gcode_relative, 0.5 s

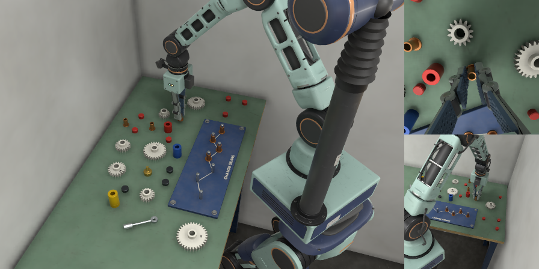R 511 125 39, 0 0 -100, 47 -88 0, 14. Camera -399 715 992, 57 -43 -70, -59 -81 2

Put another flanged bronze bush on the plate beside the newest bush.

G91 G1 X-67.1 Y14.3 Z56.3 A-0.3 B-0.1 C1.8 S0.2
